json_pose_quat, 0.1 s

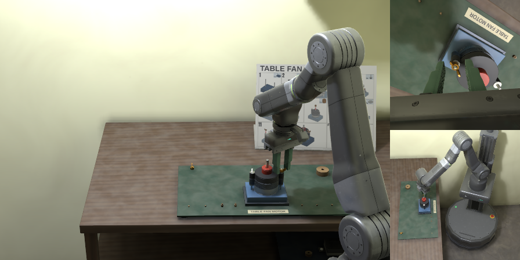R 359 -364 970, 0 0 -100, 59 81 0, 31. Camera 20 1298 1965, 31 -83 -46, -94 -35 0
{"arm": {"position": [0.359, -0.364, 0.970], "rotation": [0.000, -0.308, -0.951, 0.000], "gripper": 0.031}}

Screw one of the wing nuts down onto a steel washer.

{"arm": {"position": [0.360, -0.364, 0.970], "rotation": [0.001, -0.069, -0.998, -0.001]}}
